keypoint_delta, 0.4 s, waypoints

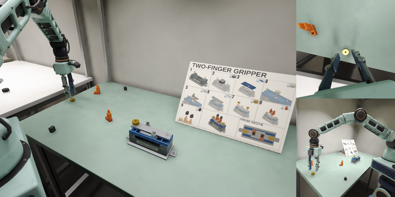R -442 399 815, 0 100 0, 3 0 -100, 48. Base. Camera 460, 1 47 88, 100 -1 0

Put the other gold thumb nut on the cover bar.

R500532500500499500500499500
